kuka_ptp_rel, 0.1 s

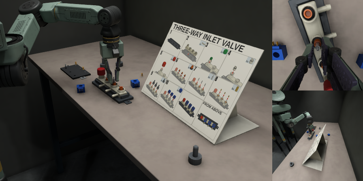R joints -63 107 78 124 69 91 44, 607 -16 919, 0 0 -100, -96 29 0, 15. Torso joints 618. Base. Camera 84 -993 1391, 49 76 -44, 83 -55 -2

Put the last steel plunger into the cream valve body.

PTP_REL {A1 -0.05, A2 0.47, A3 -0.87, A4 -0.44, A5 -0.86, A6 0.56, A7 0.19}
GRIP(21.6)
